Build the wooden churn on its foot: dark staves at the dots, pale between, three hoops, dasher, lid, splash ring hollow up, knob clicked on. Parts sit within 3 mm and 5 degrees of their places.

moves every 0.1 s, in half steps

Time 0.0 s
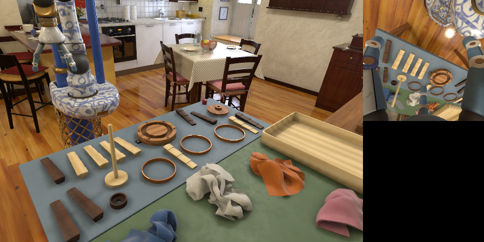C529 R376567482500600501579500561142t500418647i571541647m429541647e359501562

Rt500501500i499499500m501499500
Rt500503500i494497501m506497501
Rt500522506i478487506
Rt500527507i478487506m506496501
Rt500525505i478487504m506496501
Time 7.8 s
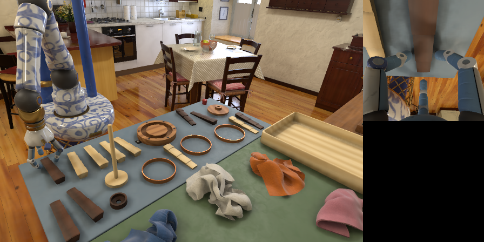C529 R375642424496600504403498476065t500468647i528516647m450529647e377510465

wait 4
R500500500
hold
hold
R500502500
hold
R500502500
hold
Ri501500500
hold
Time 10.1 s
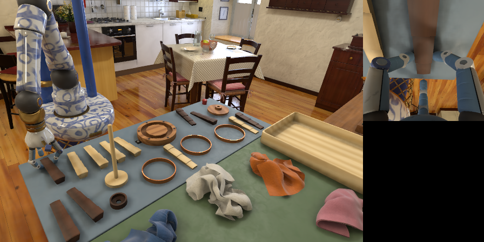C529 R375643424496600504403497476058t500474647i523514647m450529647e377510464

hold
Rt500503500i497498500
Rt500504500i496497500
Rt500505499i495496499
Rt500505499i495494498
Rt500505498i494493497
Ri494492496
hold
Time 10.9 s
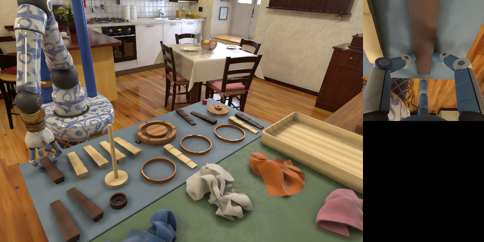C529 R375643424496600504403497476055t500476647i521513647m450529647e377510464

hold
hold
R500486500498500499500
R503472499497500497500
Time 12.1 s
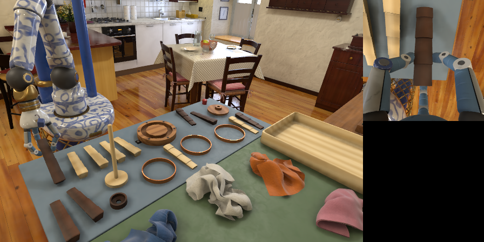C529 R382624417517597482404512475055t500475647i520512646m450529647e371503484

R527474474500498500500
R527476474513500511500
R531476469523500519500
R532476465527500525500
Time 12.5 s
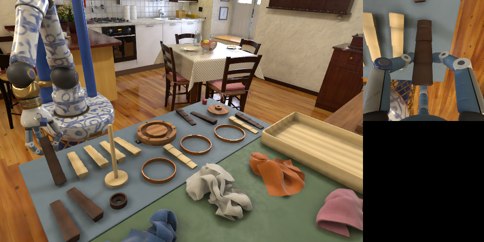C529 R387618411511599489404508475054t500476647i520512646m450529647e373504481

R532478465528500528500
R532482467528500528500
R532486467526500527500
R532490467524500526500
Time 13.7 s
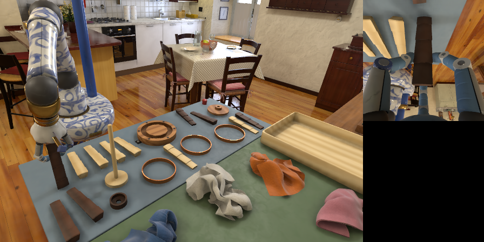C529 R399614400477594524405483473055t500474647i521512646m451528647e389518454

Rt500482498
Rt500492499i507505500
Rt500504500i501501501
Rt500508501i498499501
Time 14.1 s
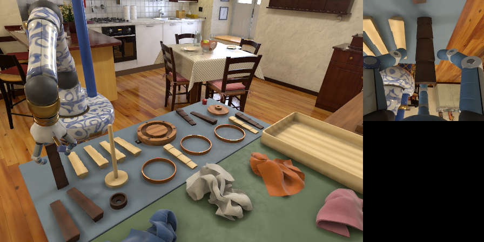C529 R398614400477594524405483473067t500459646i532518646m459524647e389518454

hold
hold
hold
Rt500501500
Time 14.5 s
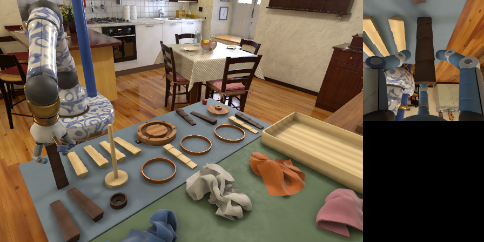C529 R398614400477594524405483473061t500465646i529517646m459524647e389518454

hold
hold
R501504498495500496500
R502508494489500489500
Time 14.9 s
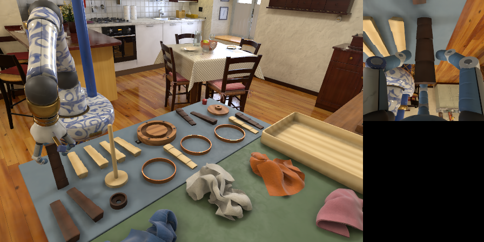C529 R399614400478595523405484473060t500466646i529517646m459524647e389518455

R505512493483500483500
R507518492478500479500
R506518489478500479500
R505518491480500480500
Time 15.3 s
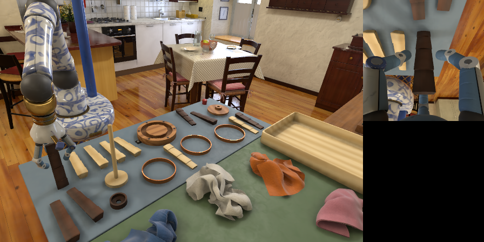C529 R400618398491599509403494475060t500466646i529517646m459524647e385514459

R505514493482500485500
R504508495487500489500
hold
hold
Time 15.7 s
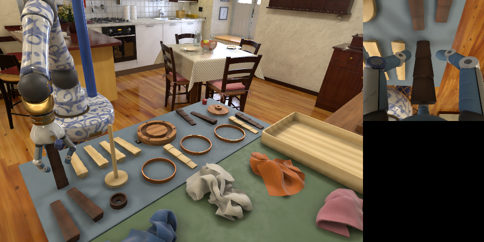C529 R401620396500600500403500475060t500466646i529517646m459524647e383512462

R498500499
hold
Rt500510500i491495500m508495500
Rt500517501i490494502m511493503
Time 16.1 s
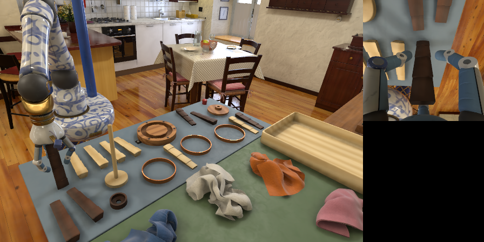C529 R401620396500600500403500475057t500468646i528516646m461523647e383512462

Rt500517500i490494502
Rt500510500i489494500m510494502
Rm513492500
Rm515492498
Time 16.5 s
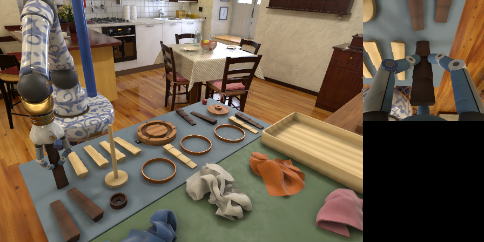C529 R401620396500600500403500475024t500484647i514509647m476514649e383512462

Rm515491497
hold
hold
Rm509495497
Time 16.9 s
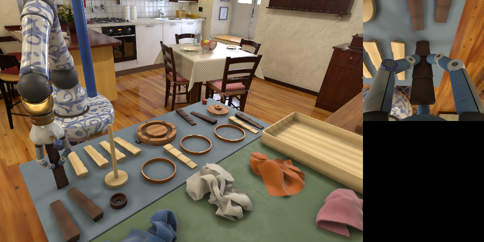C529 R401620396500600500403500475017t500484647i514507647m484509648e383512462

Rt500502499i499500499m512493495
Ri498501499m515491494
Rt500503498i496501498m516490492
R500496500t500504498i494503498m517489490
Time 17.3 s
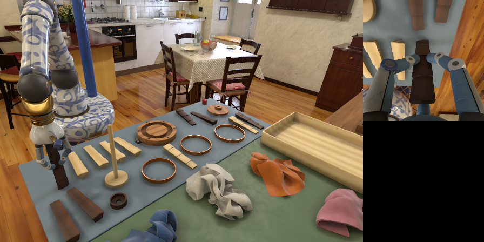C529 R401620396500600500403500475016t500483647i516506647m487508648e383512462

R502476501t500506498i492504498
R505452504e485486522
R519440522
R537440544500502500500
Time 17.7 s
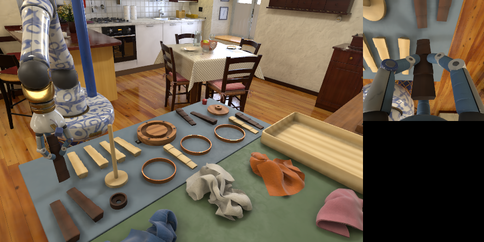C529 R404610399500600500403500475016t500484647i515507647m487508648e381509466

R554454565500504500500
R565468576
R569476579501504498500
R570476582
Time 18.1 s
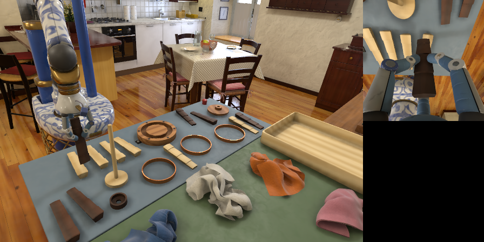C529 R416604413500600499402500478016t500484647i515508647m487508648e381505478

R570476582500504500500
R570478580502504501500
R574478577503504499500
R576480576
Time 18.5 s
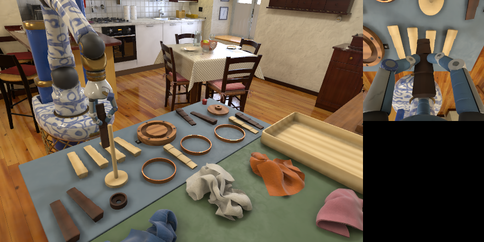C529 R431599431500600499402500481016t500484647i515508647m487508648e381503487

R580484571501504498500
R586490567
R590494562500504500500
R592496556
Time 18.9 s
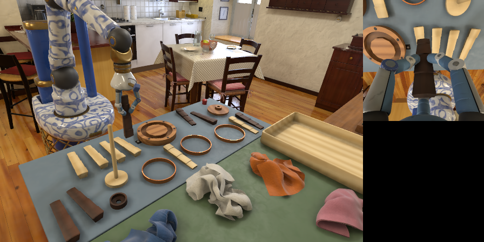C529 R452597447499600498401499484016t500484647i515508647m487508648e386504488

R595498553501504498500
R595500553
R595500553501504498500
R594500552
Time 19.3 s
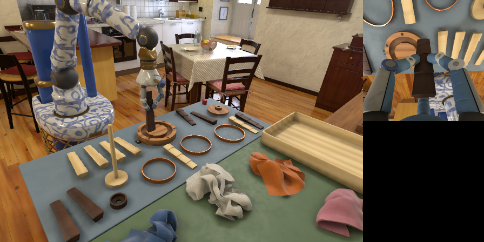C529 R473597459500600499401499486016t500484647i515508647m487508648e397507484

R591506549501504498500
R583518546
R553542530
R520562514
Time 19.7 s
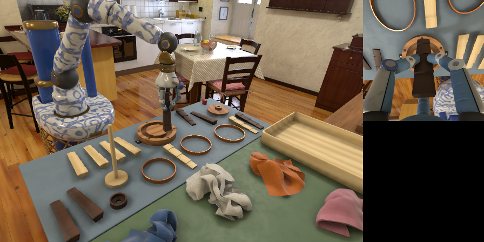C529 R487601467499600499401499488016t500484647i515508647m487508648e410514483

R500562504
R497548501
R498526499e504504491
Re499502491
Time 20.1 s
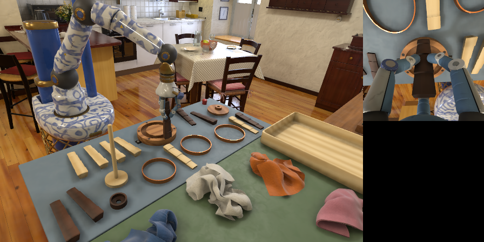C529 R487612467500600499401500488016t500484647i515508647m487508648e413515481

hold
hold
hold
R499498502503500503500
R498494506506500507500
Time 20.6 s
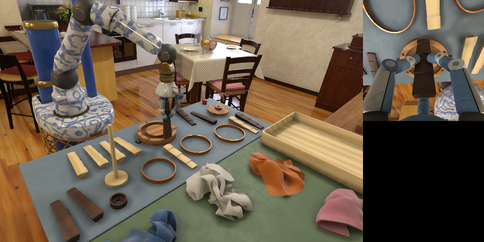C529 R487611467499600500401499488016t500484647i515508647m487508648e413516480

R498492506508498507500
R499494504510498508500
R500500500512500509500
R503504497510500508500
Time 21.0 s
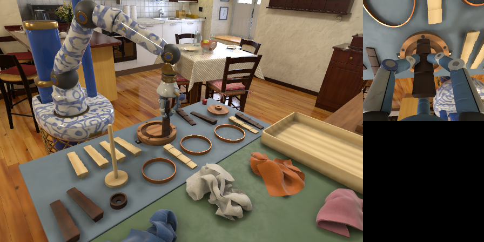C529 R486611468493600507401494487016t500484647i515508647m487508648e416518478

R501504496509500505500
R501504498505500504500
R500504500
R501502498
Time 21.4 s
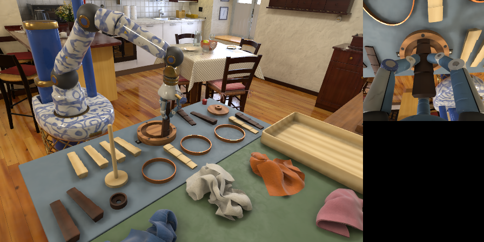C529 R487612468490599511401492487016t500484647i515508647m487508648e418520476

R501500496
R503500497
R503502499
R500502500499500497500
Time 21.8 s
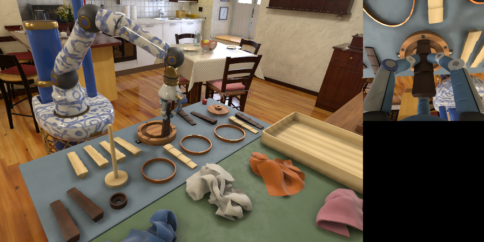C529 R487612468490599511401492487016t500484647i515508647m487508648e418521476

R495504502495500496500
R493504506493500495500
R492506510494500493500
R493506508494500493500
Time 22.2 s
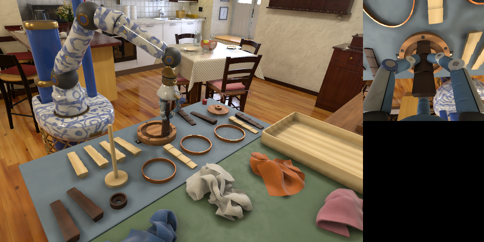C529 R486613469494600507401495487016t500484647i516508647m487508648e416518478

R493504508493500495500
R493506508493500495500
R493506508494500493500
R493506506494500493500
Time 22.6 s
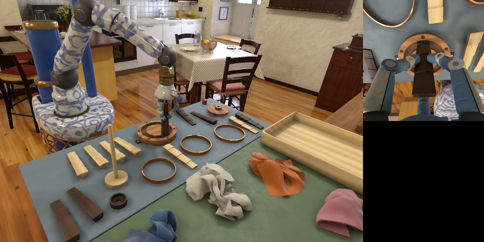C529 R485615470498600502401498487016t500484647i516508647m487508648e413516481

R496506505
R499504504498500499500
hold
R501500498
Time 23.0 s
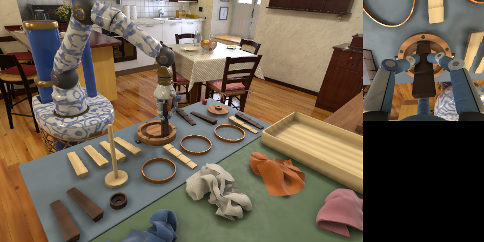C529 R484615471500600500401500487016t500484647i516508647m487508648e413515482

hold
hold
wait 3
Rt500484499i511506500m489506500
Rt500489496i509505498m485508502
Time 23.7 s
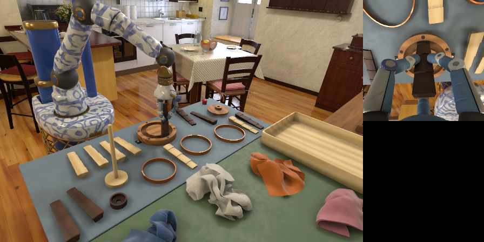C529 R484615471499600500401499487018t500482647i516508647m487508648e413515482

Rt500489496i509505498m484509503
Rt500489498i510506499m483510502
Rt500493502i506504501m486508500
Rt500497503i503503501m487507498
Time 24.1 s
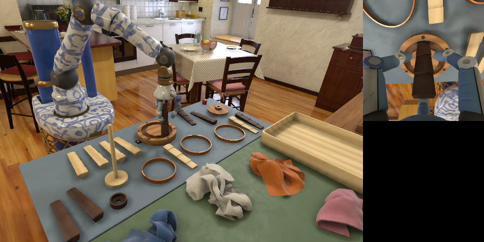C529 R484616471499600500401499487053t500466644i528515645m467519650e413515482

Ri500501501m487507498
Rt500502501m486508497
hold
hold
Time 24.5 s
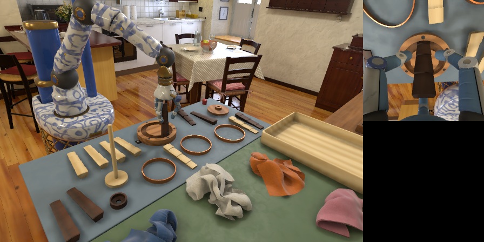C529 R484616471499600500401499487063t500468646i528516646m453527647e413515482

hold
hold
hold
R499476502
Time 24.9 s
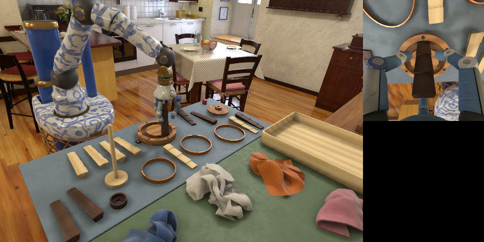C529 R484616471499600500401499487065t500468646i528516646m450529646e413515482

R497448501
R497422501
R495408496
R477416483
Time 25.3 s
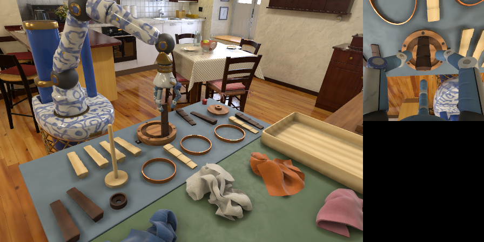C529 R484600471500600500401500487065t500468646i528516646m450529646e408512484

R452438469501498503500
R430466454501496503500
R419488444502496501500
R412498437502496501500
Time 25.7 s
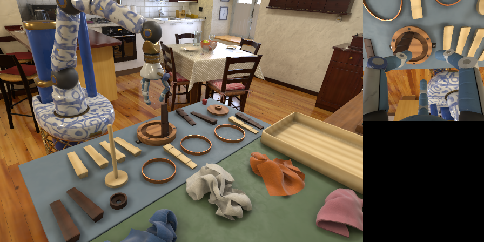C529 R470592461500600501401500485065t500468646i528516646m450529646e396506486

R415500436501496503500
R417500430501496503500
R420500427499496502500
R426500423499496502500
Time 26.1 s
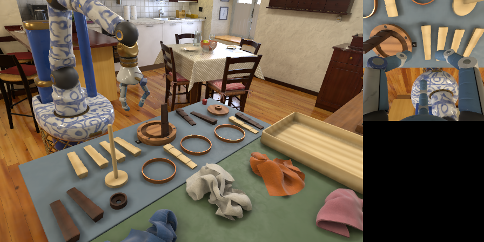C529 R453592446499600502402500482065t500468646i528516646m450529646e387504487

R430500420501496503500
R430500418501494503500
R433500417
R433502417499496502500
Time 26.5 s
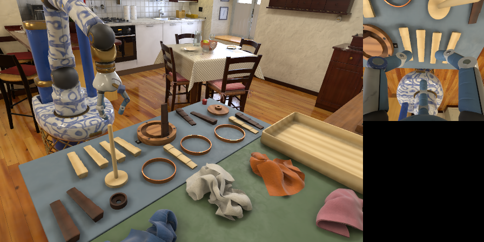C529 R438592429498600503402499478065t500468646i528516646m450529646e385504484

R435506418499496502500
R437516417499496502500
R444528415499494502500
R454548419499494502500e505522440
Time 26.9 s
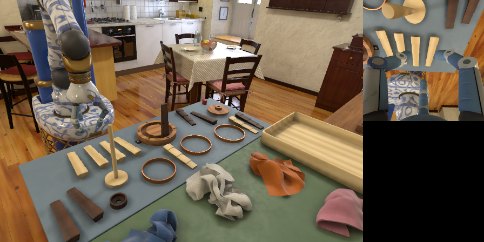C529 R424595411497600503403498475065t500468646i528516646m450529646e385507475

R464562425499496502500
R473576430499496502500
R483582438500496500500
R486586441500496500500
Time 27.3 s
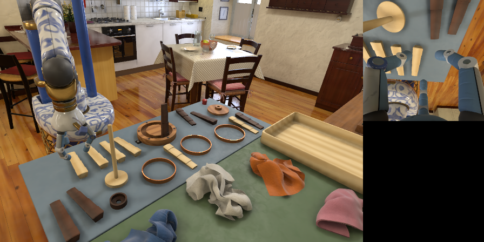C529 R418609397496600504404497472065t500468646i528516646m450529646e388514460

R488586442497496501500
R491588456497496501500
R495586473
R499570487
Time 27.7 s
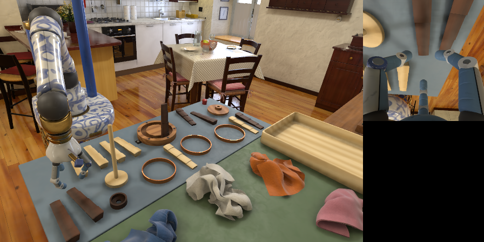C529 R416627387495600504405497469065t500468646i528516646m450529646e391524448

R501550496
R501524503
hold
R500500500
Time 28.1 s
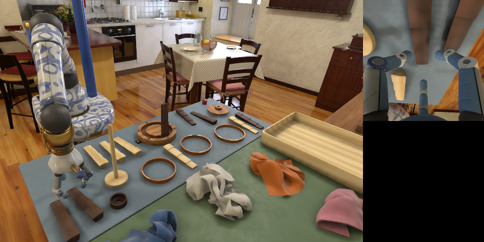C529 R415636386495600504405497469065t500468646i528516646m450529646e392526445

hold
R503502499
R506514500501498498500
R509526499501496498500
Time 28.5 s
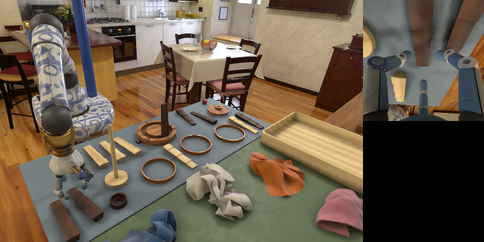C529 R416639386496600504405498468065t500468646i528516646m450529646e393527445

R507532498500496500500
R504528501
R499516502
hold
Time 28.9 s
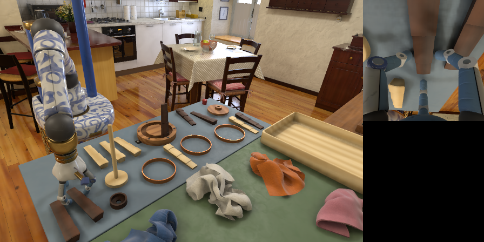C529 R417643386496600504406497467065t500468646i528516646m450529646e394530443

R500500500
Re493500497
Ri499501501
hold
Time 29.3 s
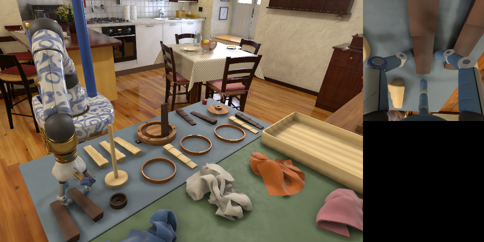C529 R417643386496600503406497467065t500468646i528516647m450529646e393530442

hold
R500500500i500501501
R500500500
Ri501500500
R500500500
Ri501500498
Ri501500498
Rt500507500i494497499
hold
Rt500506500i494497501
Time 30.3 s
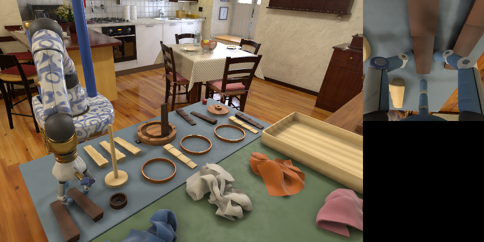C529 R417643386496600504406497467059t500473646i524514646m450529646e393530442

Ri497498501
Rt500502500i497497501
Rt500503500i496496500
Rt500504500i495495500
Rt500505499i494494498
Rt500506499
Rt500506498i494494496
